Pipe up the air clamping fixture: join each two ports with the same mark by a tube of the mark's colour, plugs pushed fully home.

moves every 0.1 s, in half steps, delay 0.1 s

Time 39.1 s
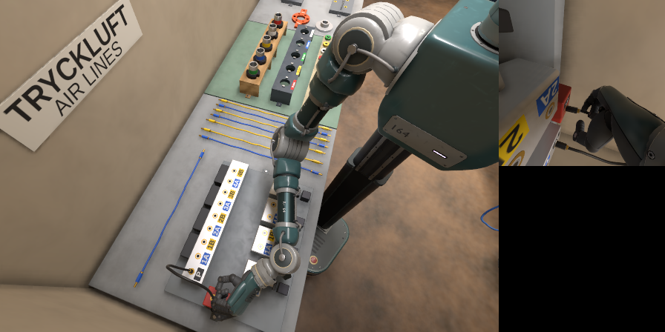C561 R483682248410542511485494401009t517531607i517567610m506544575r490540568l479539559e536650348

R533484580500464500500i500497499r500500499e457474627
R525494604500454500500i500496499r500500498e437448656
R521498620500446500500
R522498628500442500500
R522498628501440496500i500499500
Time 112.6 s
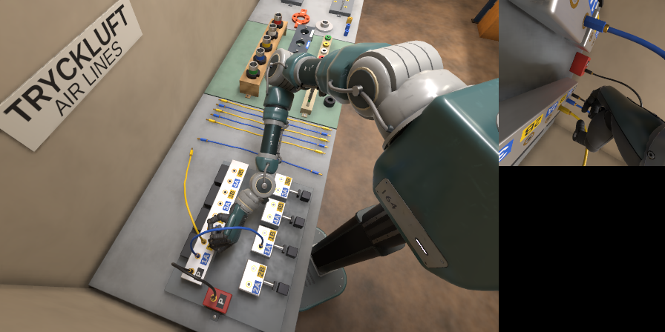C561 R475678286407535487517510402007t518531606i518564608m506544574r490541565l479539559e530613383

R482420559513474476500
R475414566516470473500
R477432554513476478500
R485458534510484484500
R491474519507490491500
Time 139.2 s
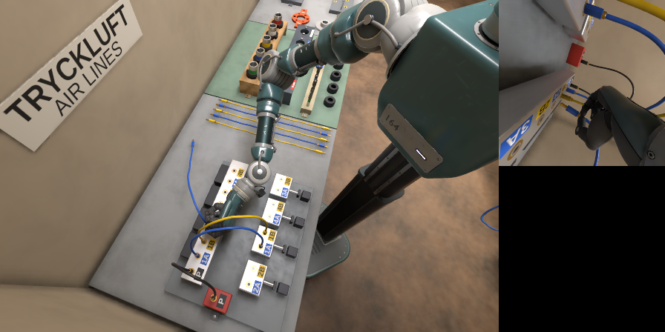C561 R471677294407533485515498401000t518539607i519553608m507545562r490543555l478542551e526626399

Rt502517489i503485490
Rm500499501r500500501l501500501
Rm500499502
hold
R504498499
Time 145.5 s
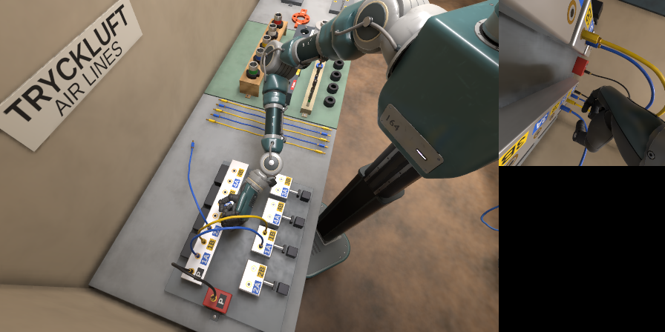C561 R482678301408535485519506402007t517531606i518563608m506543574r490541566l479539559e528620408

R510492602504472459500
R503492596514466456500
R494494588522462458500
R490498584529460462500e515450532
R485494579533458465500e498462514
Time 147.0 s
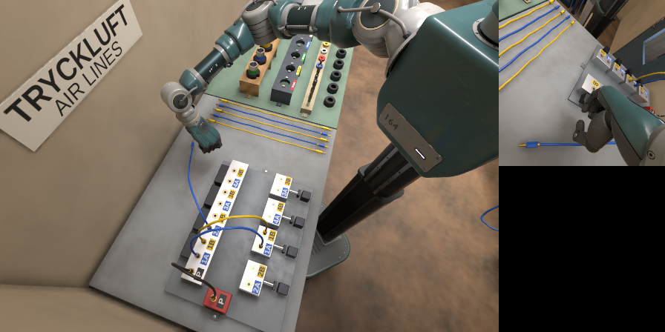C561 R466677365476597506590525464007t517531606i518563608m506543574r490540566l479539560e512598413

R437572529511464509500
R448574521505468505500
R460568514503474506500
R469554506501480504500
R480540501499484504500
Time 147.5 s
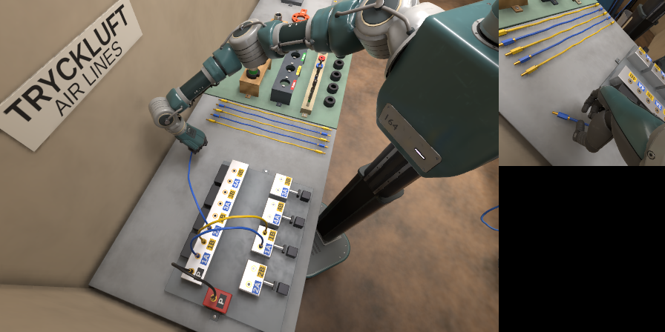C561 R449694375469594511595532496007t517531606i518563608m506543574r490540566l479539560e505605398

R488524500498490502500
R496512499
R500504498
hold
hold
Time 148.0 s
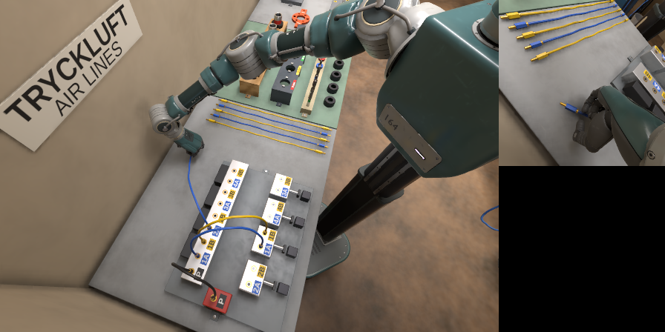C561 R445700375467594508594533503007t517531606i518563608m506543574r490540566l479539560e504608392

hold
R506502499502500500500
R508508499502502502500
R512514500504504501500
R512516500504504501500
R510516501
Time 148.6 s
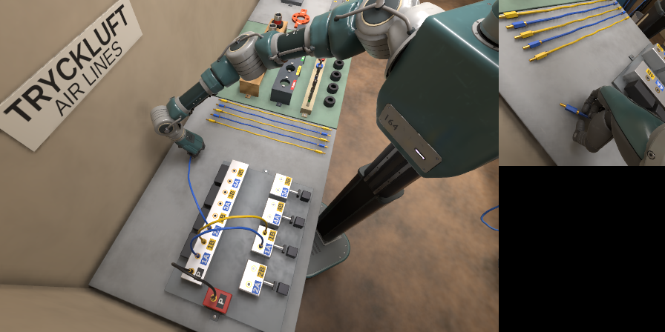C561 R446702376467594510594533502007t517531606i518563608m506543574r490540566l479539560e504609392

R506512499500502500500
R506508497
R504504497
R504502499
hold
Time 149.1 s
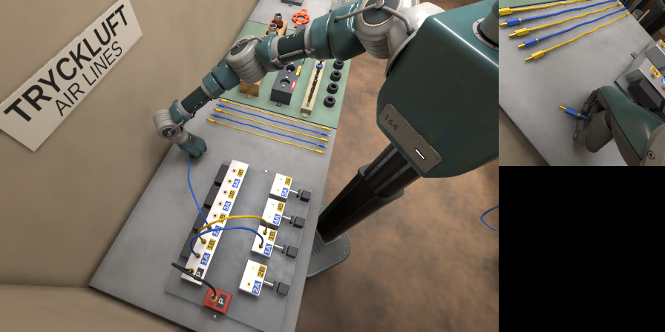C561 R447705376467594511594533501007t517531606i518563607m506543574r490540566l479539560e504611390

hold
Rt500505500i500496501
hold
Ri500495500
Rt500502500i501495500
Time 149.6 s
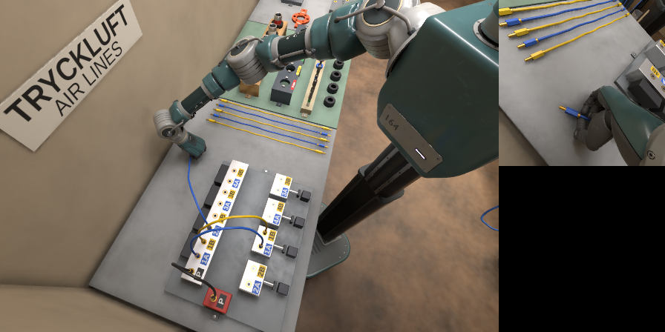C561 R447706376467594511594533501001t517535606i518559608m506543574r490540566l479539560e504611390

Ri501495500
Rt500502500i501495500
Ri500495499
Rt500504499i501494498
Rt500502499
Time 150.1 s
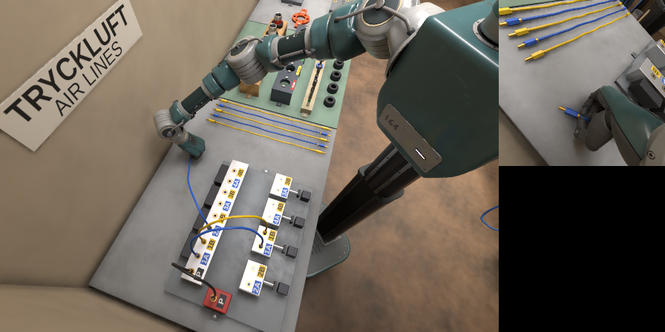C561 R447706376467594511594533501000t518536607i519554609m506543574r490540566l479539560e504611390

Rt500503498i501497498
Rt500507496i501494496m500501498r500501498l500500498
Rm500500497r500500497
R502494500t500505497i500495497m500500497r500500497l501500497
R504486499m500500497r500500497
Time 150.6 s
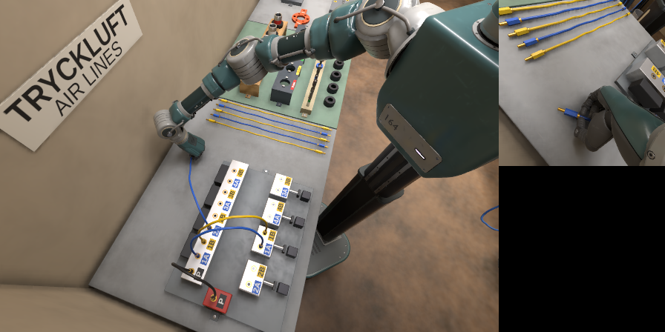C561 R447706376467594511594533501000t518536607i519553608m506543572r490540564l479539558e504611390

R504474499i501495497m500500497r500500497l501500498
R504462499m500500497r500500497l500500498
R502460498m500500497r500500497l500500498
R502468498m500500497l500500498
R502480498m500500497r500501498l500501498
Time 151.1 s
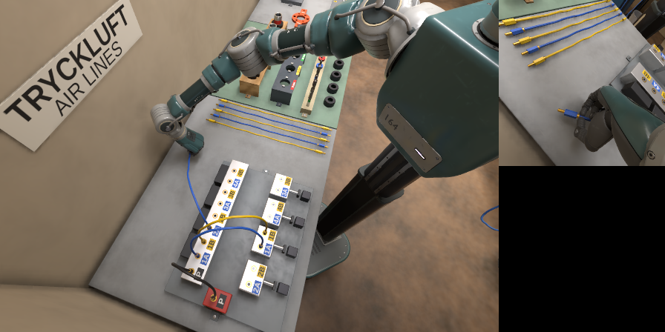C561 R447699376467594511594533501000t518536607i519553608m507544567r490540559l479540554e505608395

Rm500501498
Rm500501498r500501499l500501499
Rr500501499l500501499
hold
R506496499t500509496i501492495m500500501r500501500
R510490497498500498500t501514492i502487491
R519478491494502499500t502516491i504485490r499501500
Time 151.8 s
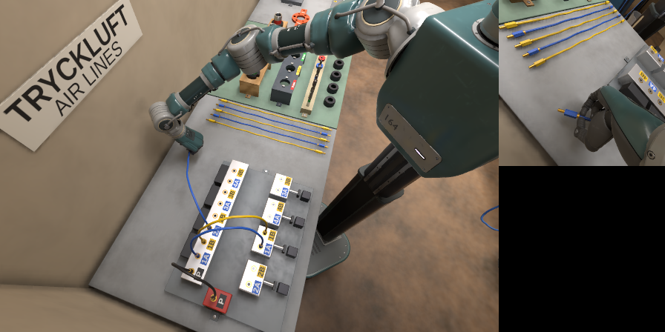C561 R447697376467594511594533501000t518536607i519553608m507544564r490542557l478541552e505607396

R530464484490506497500m500500499r499501499
R543446476485510496500i503485490
R554428468479512493500r500501499l500500499
R565414461475514493500t502519488i504483487m500501499
R573406455471516494500t503522485i505480484
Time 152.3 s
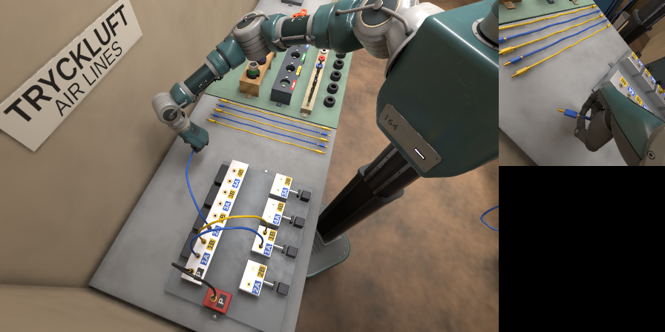C561 R455686371470595503595530492000t518537606i519553608m507544563r490543557l478541551e509601407

R578410451467518495500t503525482i505478481
R583422446465520495500t504527480i506476479
R590440439461522495500t505529477i507474476
R597462432457524498500t505530475i507473474
R601480425456528500500
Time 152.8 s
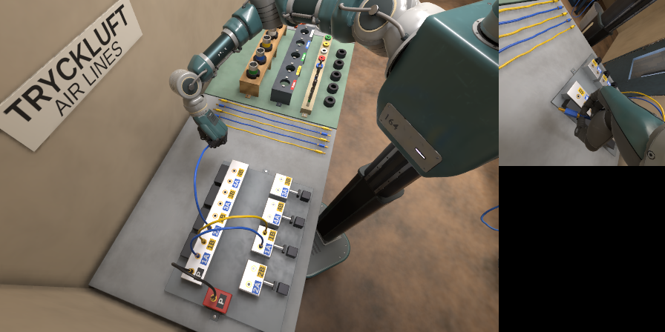C561 R473667359472595483593522472000t518537606i519553608m507545563r490543556l478541551e519589424

R604492419454530504500i507473475
R603500413453532509500t505529476
R600504409451534511500i507472475
R596504406452536515500
R591506402454538519500
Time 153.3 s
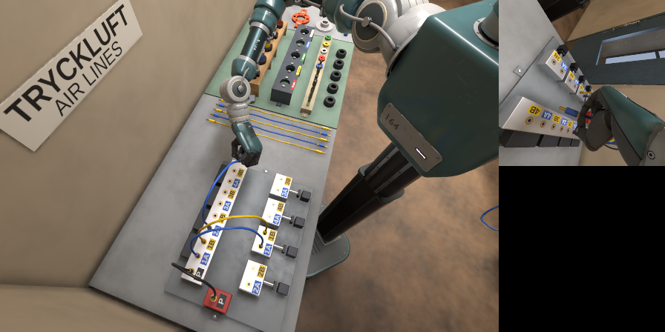C561 R500663335459579454580507441000t518538606i519554608m507545563r490543556l478541551e528579432

R587504397459540522500
R582504392465542523500e539626472
R572502381471544522500e548654451
R566502378480544517500e558668425
R551500372490544514500e562666394
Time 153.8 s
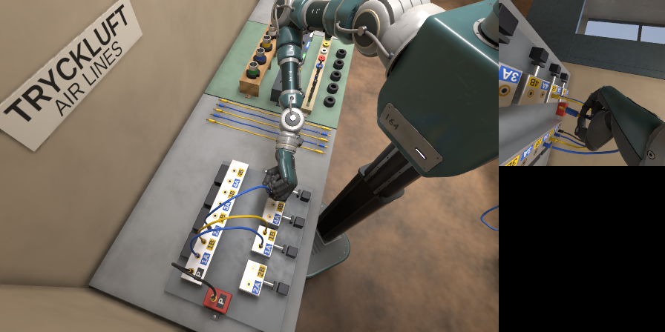C561 R520664310430552451554495416000t518539606i519553608m507545563r490543556l478541551e536604426

R538502369497544506500e570656369
R520500366499544504500e571636347
R499500367501544504500e569610333
R474500374500542502500e555580333
R452504386500538502500e527550345
